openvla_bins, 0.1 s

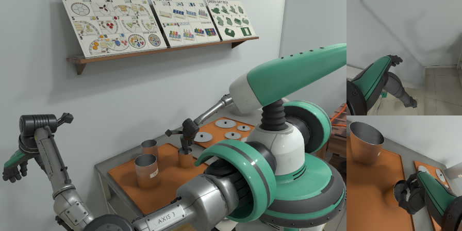R 63 195 1067, 7 92 38, -13 -37 92, 5, tips 17 33 106, 19 61 110, 7 45 63, -10 43 56, -22 42 51. L -407 191 607, 7 92 37, 95 6 -31, 96, tips 15 21 118, 21 -114 119, 4 -115 120, -12 -115 117, -28 -112 97. Base. Camera 664, -7 -93 -37

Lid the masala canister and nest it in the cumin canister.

128 121 126 128 128 128 26 128 126 128 128 131 128 128 128 129 128 128 128 128 128 128 128 128 128 128 128 128 255 128 128 128 128 128 128 128 128 128 128 128 128 128 128 128 128 128 128
